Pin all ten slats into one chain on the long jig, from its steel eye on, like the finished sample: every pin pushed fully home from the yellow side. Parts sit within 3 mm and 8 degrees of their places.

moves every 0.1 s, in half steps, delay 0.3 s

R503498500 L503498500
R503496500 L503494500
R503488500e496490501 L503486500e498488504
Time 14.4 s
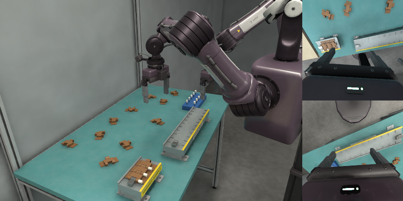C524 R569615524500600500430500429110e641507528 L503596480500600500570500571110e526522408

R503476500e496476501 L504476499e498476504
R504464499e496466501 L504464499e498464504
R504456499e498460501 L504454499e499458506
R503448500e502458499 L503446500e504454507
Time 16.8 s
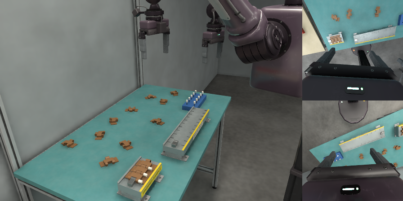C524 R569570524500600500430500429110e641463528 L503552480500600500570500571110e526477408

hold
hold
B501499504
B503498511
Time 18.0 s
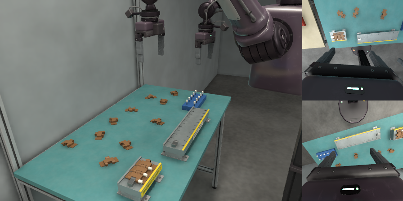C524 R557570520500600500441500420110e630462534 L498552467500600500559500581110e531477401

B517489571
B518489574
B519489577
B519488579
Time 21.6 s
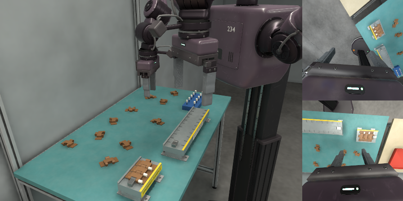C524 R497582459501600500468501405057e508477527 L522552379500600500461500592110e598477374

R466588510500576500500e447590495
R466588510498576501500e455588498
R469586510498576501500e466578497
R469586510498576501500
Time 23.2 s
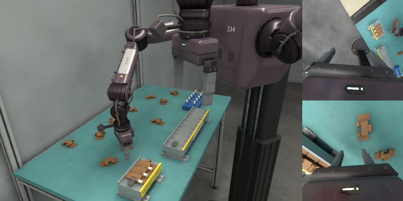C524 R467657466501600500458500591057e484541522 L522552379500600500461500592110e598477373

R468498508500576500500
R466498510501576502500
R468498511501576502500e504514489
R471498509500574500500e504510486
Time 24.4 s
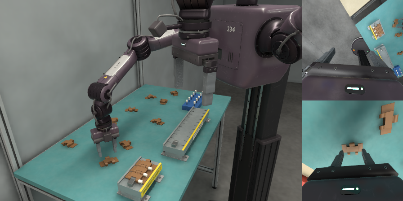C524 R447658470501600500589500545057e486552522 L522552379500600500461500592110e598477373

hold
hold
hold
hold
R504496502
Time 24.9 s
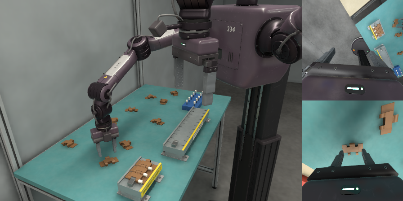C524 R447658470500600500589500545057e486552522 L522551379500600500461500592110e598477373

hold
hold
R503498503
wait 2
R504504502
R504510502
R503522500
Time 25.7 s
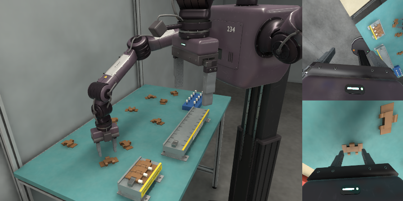C524 R447658470500600500589500545057e486552522 L522552379500600500461500592110e598477373

R503532497
R504536499501500502500
R503532497501500502473
R503522500
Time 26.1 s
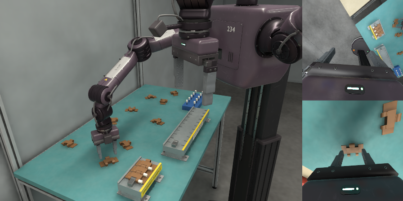C524 R447662470500600500589500545057e487553521 L522551379500600500461500592110e598477373

R503508503
R504502502498500501500
R504500502
hold
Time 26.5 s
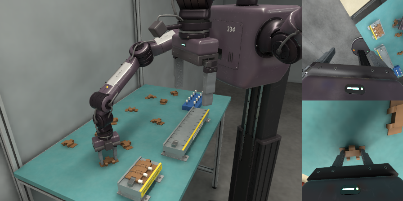C524 R448668469500600501590500545051e489558516 L522552379500600500461500592110e598477373

hold
hold
hold
hold
R503492503
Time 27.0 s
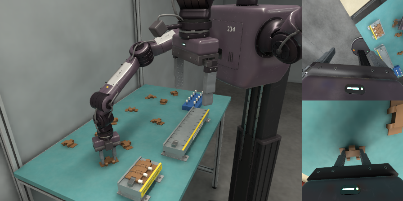C524 R448668469500600500590500545043e489558517 L522551379500600500461500592110e598477373

R504478502
R505450503500502500500
R515426506500504500500
R536416509500512500500e484456550
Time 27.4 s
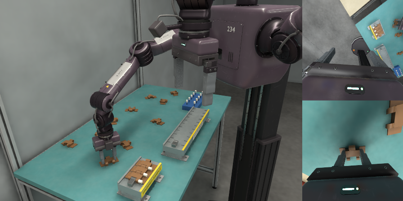C524 R448668469500600500589500545043e489558517 L522552379500600500461500592110e598477373

R561420514500520500500e487458557
R586440520500528497500e497480562
R606464524500536497500e504500559
R617484526502540499500e509510552
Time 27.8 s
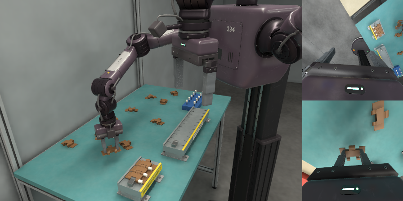C524 R453651470499600500592501538043e486550527 L522552379500600500461500592110e598477373

R620496526502542499500e510516541
R620500526499542498500e511518532
R620500526499540498500e505502519
R620500526502540499500e502502509
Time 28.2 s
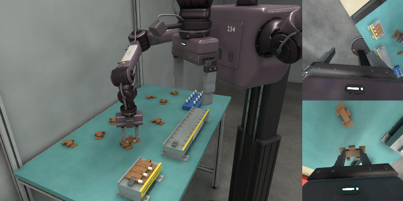C524 R473644474499600500599501515043e486548541 L522551380500600500461500592110e598477373

R618500524502542499500e500506497
R614500525500540497500e498502488
R604500523499536498500e496500480
R581500516500528500500e493498472
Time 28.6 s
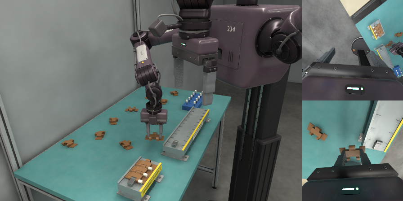C524 R500644479499600500599501484043e488549547 L522551380500600500461500592110e598477374

R554500512502520499500e497504477
R529502507e500506490
R513506503500504500500
R504508502
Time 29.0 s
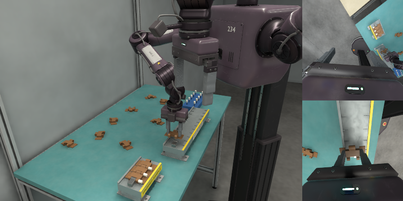C524 R523644484499600500590501457043e487550543 L522551379500600500461500592110e598477374

R503510503
R501510502
R501506502
hold
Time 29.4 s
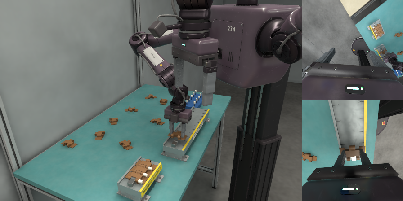C524 R526646484500600501589501454043e487551541 L522552379500600500461500592110e598477373

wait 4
R498500501
hold
hold
hold
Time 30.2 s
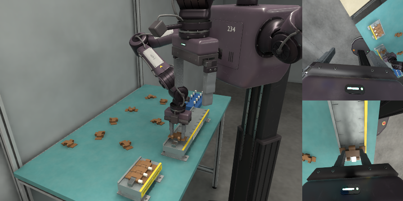C524 R526647484500600501589501454043e487552541 L522552379500600500461500592110e598477373

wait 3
R503500500
R504500499500498500500
R504502499
R503506500
R501508502
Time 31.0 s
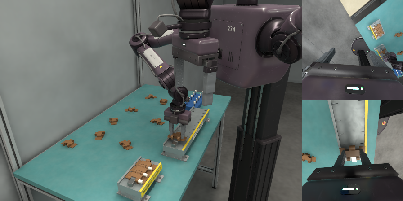C524 R525647484500600501589501454043e487552541 L522552379500600500461500592110e598477373

R503510503
R503510503
R501510502
R501510502
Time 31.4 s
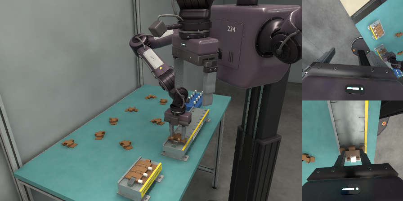C524 R526649484500600501589501454043e488553541 L522552379500600500461500592110e598477373

R501510502
R501510502
hold
R501502502
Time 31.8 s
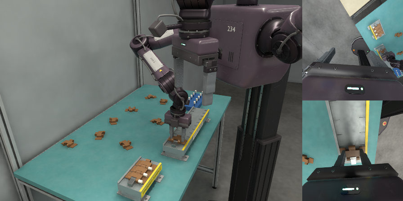C524 R526651484500600501589501454043e488554541 L522552379500600500461500592110e598477373

hold
hold
R501500502500500500512
hold
hold
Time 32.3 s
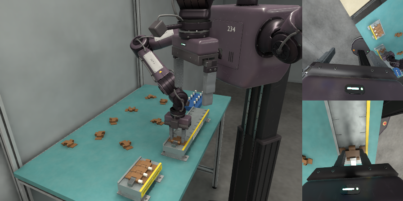C524 R526653484500600501589500454043e488555541 L522552379500600500461500592110e598477373

hold
hold
hold
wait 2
R504486502
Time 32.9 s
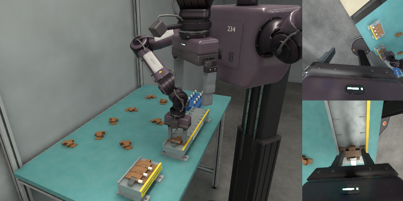C524 R526653484500600501589500454055e488555541 L522552379500600500461500592110e598477373

R501474502500498500503
R495472504500496500500
R488478507500492500500
R469488515500482500500
R445494525500468500500
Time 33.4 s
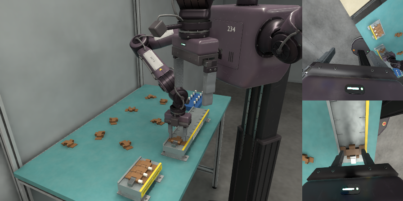C524 R526650484500600501589500455055e488554541 L522552379500600500461500592110e598477373

R421498536500454500500e505460563
R402500544497444500500e513454567
R394500548500438500500
R392498548500436500500
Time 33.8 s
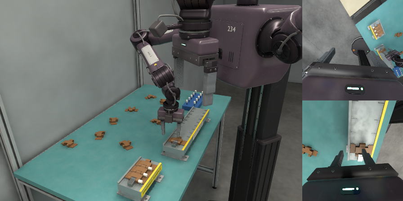C524 R516647488500600501596500473058e488549548 L522552379500600500461500592110e598477373

R390498546498436501500
R392498548498436501500
R392498548500434500500
R392498548501434502500e496480495
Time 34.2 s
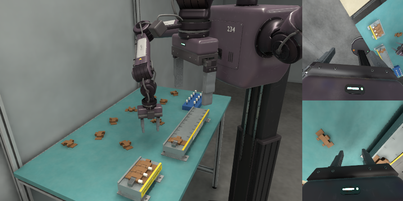C524 R495647497500600500599500514058e491540561 L522551380500600500461500592110e598477374

R390500546500436503500e493482488
R392498545498436501500e489488480
R393498546500436500500
R392502548501436502500e481510461
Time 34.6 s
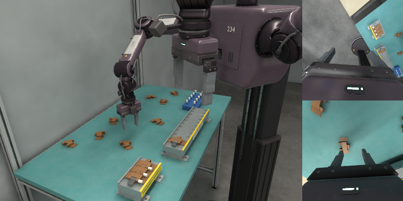C524 R470647508501600500580499560058e493536565 L522551380500600500461500592110e598477374

R395522545500438503500
R405544542500442503500
R424548534501452502500e483552429
R447538523501466502500e493556441
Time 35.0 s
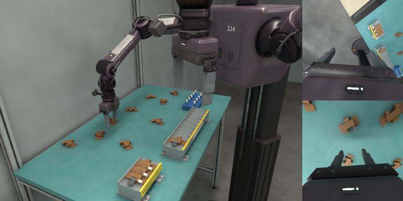C524 R445648519501600500542500591058e490534560 L522551380500600500461500592110e598477373

R475520513500482503500e498538466
R494504505500492503500e497518484
hold
hold
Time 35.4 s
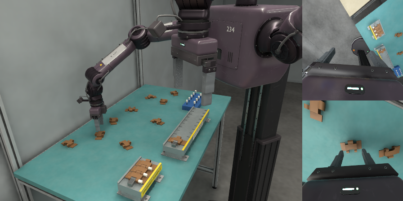C524 R427658527501600500506500600058e487544547 L522552380500600500461500592110e598477373

R503498500
hold
hold
hold
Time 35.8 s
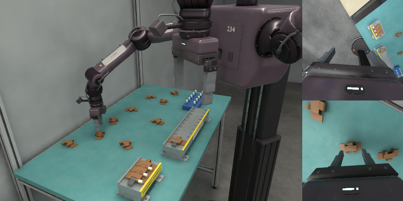C524 R426658528500600500504500600058e487546546 L522551380500600500461500592110e598477373

hold
R507496499
hold
hold
hold
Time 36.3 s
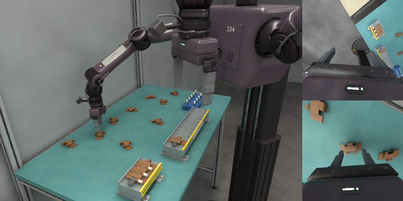C524 R426658528500600500504500600058e487546546 L522551380500600500461500592110e598477373

R504516492
R504532486
R504536489
R502532496500500500500
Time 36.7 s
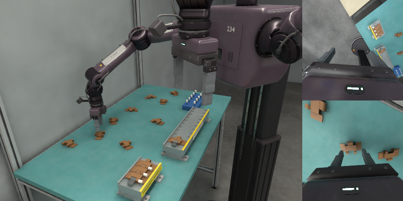C524 R427658527500600500504500600058e487545547 L522551380500600500461500592110e598477373

R503524500
R503514500500500500472
hold
R504498502
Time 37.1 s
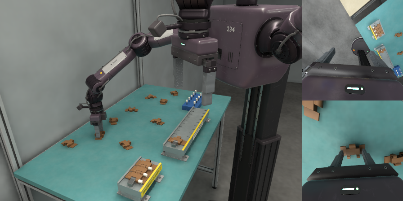C524 R427666525500600500504500600058e487552540 L522551380500600500461500592110e598477373

hold
hold
hold
hold
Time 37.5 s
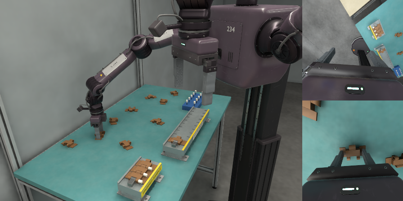C524 R427668525501600500504500600054e487554538 L522551380500600500461500592110e598477373

hold
R504488499
R506476501
R508450501500502500500
R516428497500506500500
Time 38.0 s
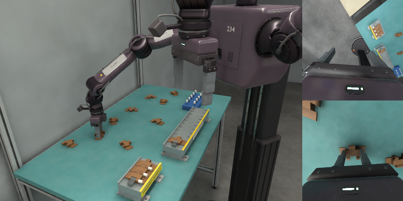C524 R426668525501600500504500600043e487554538 L522551380500600500461500592110e598477373

R536416491500518500500
R561420483499532498500
R586440476499546498500
R605464468500556497500
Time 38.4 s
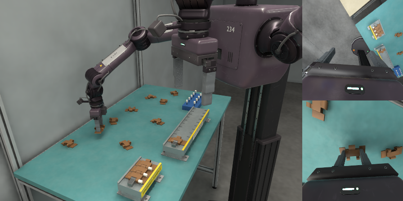C524 R429656525500600500508500600043e487546547 L522551380500600500461500592110e598477373

R616484464500562497500e524496545
R619496465500564497500e518504532
R617500463500564500500e516510526
R617500463500564500500e512514518
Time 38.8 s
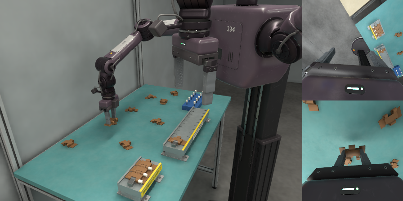C524 R448644519500600500544500590043e493538564 L522551380500600500461500592110e598477373

R619500465499564498500e508512509
R620500466500564497500
R617500466500564497500
R616500464499564498500
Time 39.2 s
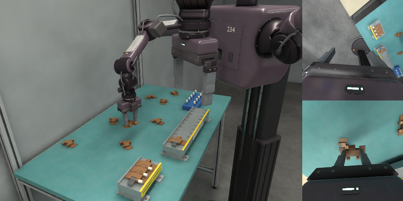C524 R471644511499600500578500563043e497539571 L522552380500600500461500592110e598477374

R617500463500566500500
R616498464500566500500
R613498467500562500500e477532447
R605500468500558497500e476534437
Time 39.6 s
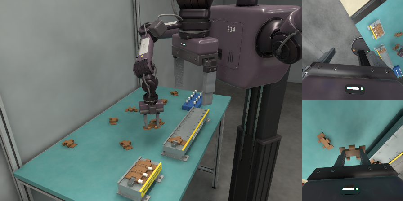C524 R500644502500600500599500512043e497543570 L522551380500600500461500592110e598477374

R585500474500548497500
R563500482500534500500e484520446
R536502491500520500500e487504462
R516504497e491496479
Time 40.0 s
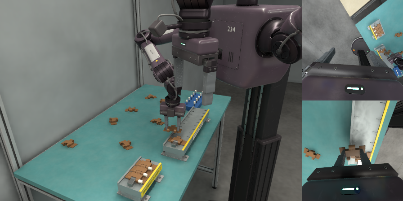C524 R523644494500600499594500467043e493551559 L522551379500600500461500592110e598477374

R506508501500504500500e496498493
R503510503500502500500
R503510503
R501508502
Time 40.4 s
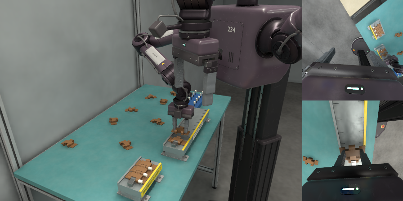C524 R530645492500600500590500455043e490554550 L522552379500600500461500592110e598477374

hold
hold
hold
hold
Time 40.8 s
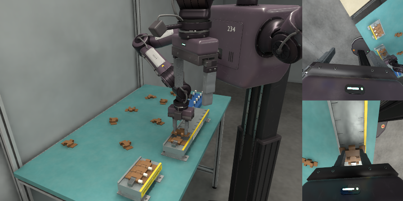C524 R530647492500600500589500455043e490554550 L522551380500600500461500592110e598477373

hold
R500500503
hold
R500500503
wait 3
